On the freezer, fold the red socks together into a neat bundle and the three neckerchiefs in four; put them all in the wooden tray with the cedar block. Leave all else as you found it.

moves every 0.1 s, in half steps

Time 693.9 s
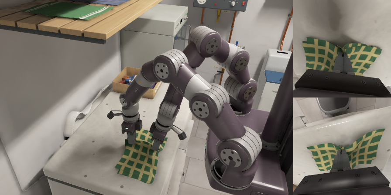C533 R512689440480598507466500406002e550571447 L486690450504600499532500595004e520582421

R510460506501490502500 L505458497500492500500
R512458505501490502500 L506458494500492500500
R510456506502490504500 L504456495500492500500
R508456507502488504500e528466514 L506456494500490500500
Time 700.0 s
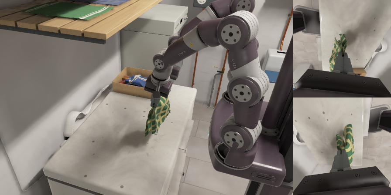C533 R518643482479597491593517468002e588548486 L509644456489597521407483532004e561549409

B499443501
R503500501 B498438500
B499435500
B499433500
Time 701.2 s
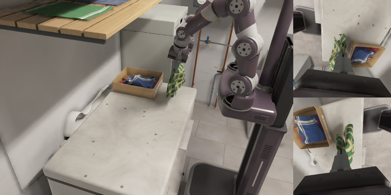C533 R548644564479597490593517469002e616548565 L539644538489597520407483532004e589549488

B499459500
B499466501
B500474500
B500482500
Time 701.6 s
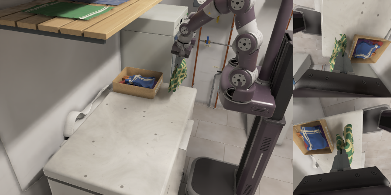C533 R553644577479597490593517469002e621548580 L544643551489597520407483532004e595549502

L500500496 B500491500
hold
hold
hold
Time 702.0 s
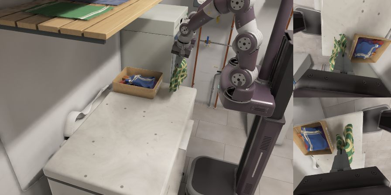C533 R553644577479597491593517469002e622548582 L544644551489597521407483531004e595549505

hold
hold
hold
hold
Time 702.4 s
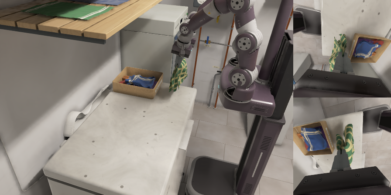C533 R553644578479597490593517469002e622548582 L544644552489597521407483532004e595549505

hold
hold
hold
hold
hold
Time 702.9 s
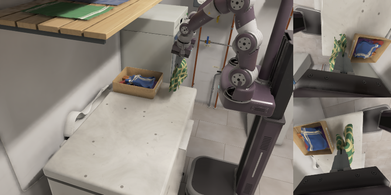C533 R553644578479597491593517469002e622548582 L544644552489597521407483532004e595549505

R484492509502500504500 L484492509502500504500
R466484517504500507500 L466484517502500508500
R455482522503500510500 L457484521503500510500
R451486523504502511500 L451484523504500511500
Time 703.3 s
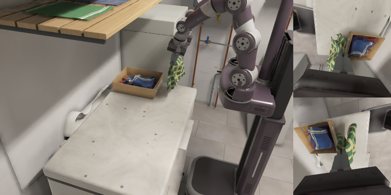C533 R545641582474596492592523469002e619548583 L536641555484596523408477531004e593549506

R447490525506502515500 L446486526505500513500
R441492526507500517500 L441492526507500517500
R436494529507500521500 L438496528507500521500
R433496528508500523500 L433496528507500521500
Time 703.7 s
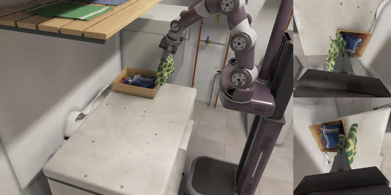C533 R531640588461592497588536470002e614550584 L522640562472592527412464530004e588552510

R430496530508500523500 L430496530508500523500
R428496531508500523500 L427496529508500523500
R427498529507500521500 L427498529509500520500
R427502529508500518500 L429500528508500518500
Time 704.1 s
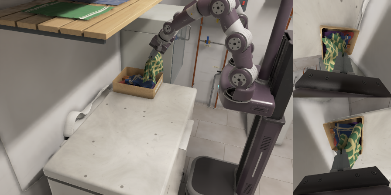C533 R515640595448586502582550472002e605554586 L506640568459585532418450528004e580556514

R429502528507502517500 L429502528505500518500
R430502527505502518500 L429504528505500518500
R430504527504500516500 L430504527507500517500
R432504526506500515500 L434502525506500515500
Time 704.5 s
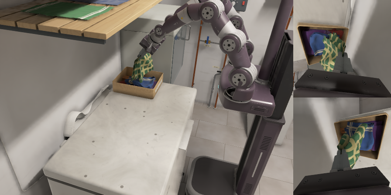C533 R499641601440580505576559474002e595560588 L490641575450579535424440526004e572562519

R436504524505500513500 L437502523504500511500
R441502521503500510500 L441504521504500507500
R444502519504500507500 L444504519504500507500
R448504517503500505500 L448504517502498508500
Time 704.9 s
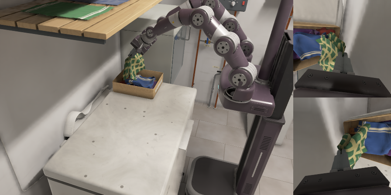C533 R485642606435576507573564476002e587568591 L477642580445575537428436525004e563570524

R453504514501500506500 L454502516501498506500
R461502512501500506500 L462502514503500505500
R479498507 L479500507
hold
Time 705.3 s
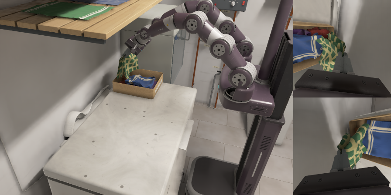C533 R478643608433574508571566476002e581574592 L469643582444574537429434524004e558576526

R504496498 L504496498
hold
hold
hold
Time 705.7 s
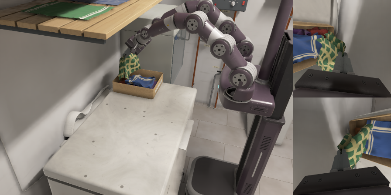C533 R478643608433574508571567476002e581574592 L469643582443573537429433524004e558576526

R500498500
R501496497
hold
R502498499
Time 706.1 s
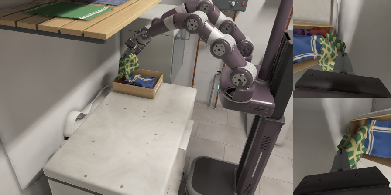C533 R478643608433574508571567476002e581574592 L469643582443573537429433524004e558576526

hold
hold
L502498499
hold
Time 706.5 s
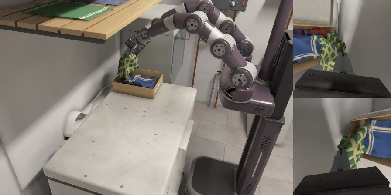C533 R478643608433574508571567476002e581574592 L469643582443573537429433524004e558576526

hold
hold
hold
hold
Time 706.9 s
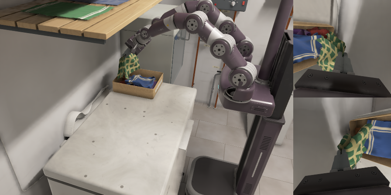C533 R478643608433574508571567476002e581574592 L469643582443573537429433524004e558576526

hold
hold
hold
hold
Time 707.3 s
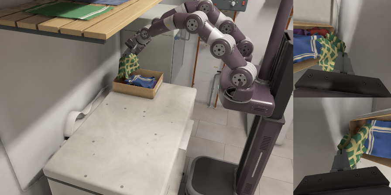C533 R478643608433574508571567476002e581574592 L469643582443573537429433524004e558576526

hold
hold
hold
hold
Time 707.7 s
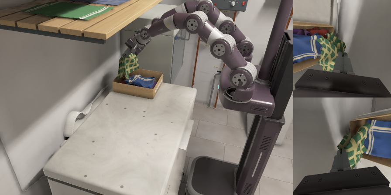C533 R478643608433574508571567476002e581574592 L469643582443573537429433524004e558577526

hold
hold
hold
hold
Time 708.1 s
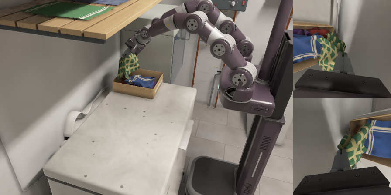C533 R478643608433574508571567476002e581574592 L469643582443573537429433524004e558577526

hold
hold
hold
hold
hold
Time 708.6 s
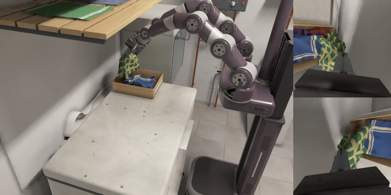C533 R478643608433574508571567476002e581574592 L469643582443573537429433524004e558576526

R489498504502500504500 L487494505502500504500
R474498510501500506500 L472492511501500506500
R468498513502500508500 L467496511501500506500
R470498512502500508500 L469496510502500508500
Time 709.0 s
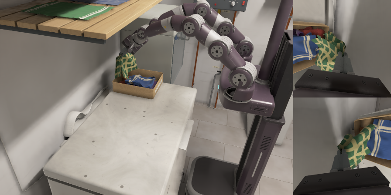C533 R472643611430571508568570477002e578578593 L463642585441571538432431523004e555581527

R480500509504500507500 L479498507
R489508506503500505500 L489502504503500505500
R496524502 L496518500501500502500
R500538500499500498500 L499532498499500498500
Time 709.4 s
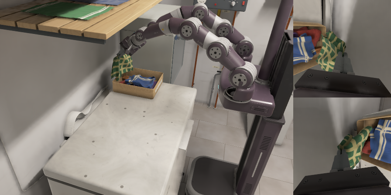C533 R470647612429569509567571478002e575582594 L460645586439570539433429523004e553584528

R511540496497500495500 L511536494499500494500
R525536491497500490500 L525532491498500492500
R534524488497500490500 L534524488497500490500
R542518486497500490500 L541518484497500490500
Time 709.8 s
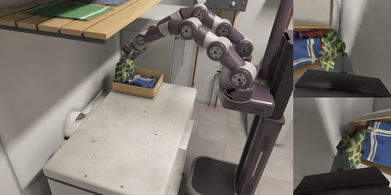C533 R475655610433574507571566476002e575582594 L465653584444574537429434524004e553584528

R542512486497500490500 L541512484495500491500
R541510484497500490500 L541512484495500491500
R540514485496500489500 L538514486497500490500
R536514487496500489500 L536514487496500489500
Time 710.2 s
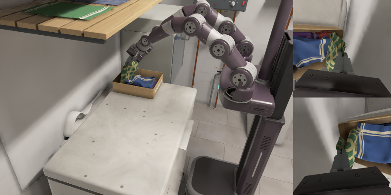C533 R483658607439579505576560474002e578578593 L474656580449579535425440526004e556580527

R533516489496500489500 L534516488496500489500
R531516490496500489500 L531518490496500489500
R526516490497500490500 L526516490496500489500
R522514490498500492500 L522514490497500490500
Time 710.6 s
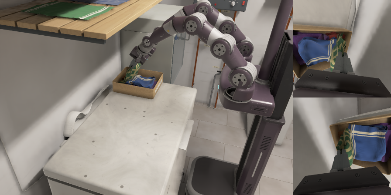C533 R489662605445584503580553472002e579577593 L480660578456584533420447527004e557578527

R515508494 L515508494
hold
R502498499499500498500
hold
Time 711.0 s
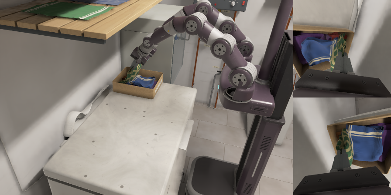C533 R490663604447585502581552472002e579577592 L481661578457584532419448528004e558578527

hold
hold
R510502497501500497500 L509502495498500496500
R518508495499500494500 L517508493497500495500
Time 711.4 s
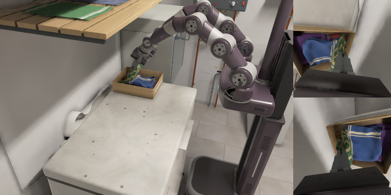C533 R491663604448585502582550472002e579577592 L482661578459585532418450528004e558578527

R519510494498500492500 L518512492498500492500
R521512493497500490500 L521514493497500490500
R523516492497500490500 L523516492497500490500
R525518491497500490500 L525518491497500490500
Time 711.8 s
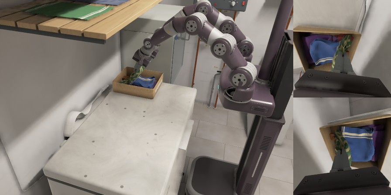C533 R495666603453588501585545471002e579577592 L486664576464588530415455529004e558578527

R526518490496500489500 L526520490496500489500
R529520491496500489500 L528520489496500489500
R529524491496500489500 L528522489496500489500
R527524492496500489500 L528524489495500487500
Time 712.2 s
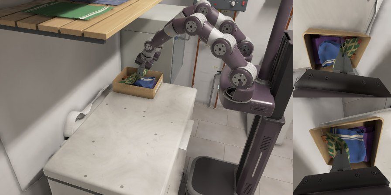C533 R501672600462592498588536470002e579577592 L492670574472592527412465530004e558579527

R526524490495500487500 L526526490495500487500
R528526489495500487500 L528526489496500489500
R528526489496500489500 L528524489496500489500
R527526492496500489500 L526524490496500489500
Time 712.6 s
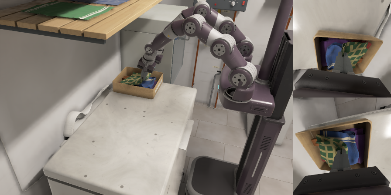C533 R507678598470595494591527468002e578579592 L498676572481595524409474531004e557581528

R526526493496498489500 L525524491497500490500
R523524492497498490500 L520524491495500491500
R521522493498500492500 L518522492496500493500
R519522494498500492500 L518520492498500492500
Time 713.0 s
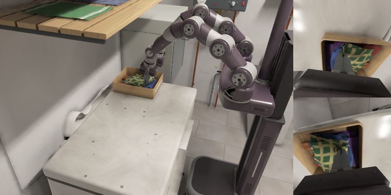C533 R511684597477597492593519468002e576581593 L502682570487597521407481532004e556583529

R518520495499500494500 L518518492498500492500
R513516495499500494500 L515516494497500495500
R510508497
L504500498
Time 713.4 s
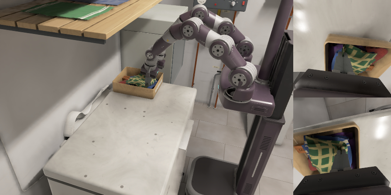C533 R513687596481598491594516468002e575583593 L504685570491598520407485532004e555584529

R502498499
hold
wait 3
R505498502 L505502502
R509500504500502500500 L509504504502500499500
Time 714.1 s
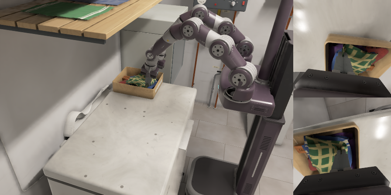C533 R513687596480598491593516468002e575583593 L505686570491598520407485532004e555585529

R509500504499502498500 L509504504
R506500503498500496510 L506502503499500498508
R503498501 L503498501
R500496500500500500516 L500496500499500498508
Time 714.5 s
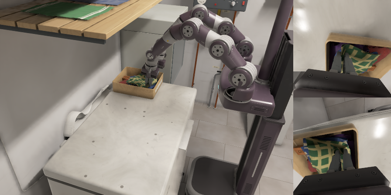C533 R514687597482598490594514468021e575583594 L505686571492598520406486532021e555585530

R500494500 L500494500
R502490499 L502492499
R504486498 L502488499
R505482497 L504486498
